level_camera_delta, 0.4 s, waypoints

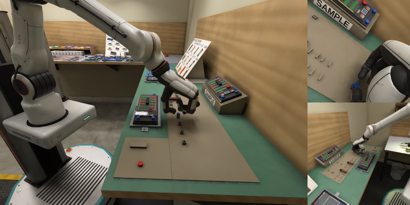R 105 302 478, 0 100 0, 100 0 -2, 10, tips 24 44 154, 25 90 156, 9 61 105, -14 57 94, -30 55 85. Base. Camera 1143, 0 46 89, 100 -1 0

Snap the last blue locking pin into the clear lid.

R500508501500500500499t500501500i500499500m500500500r500500499l500501499 B500500500
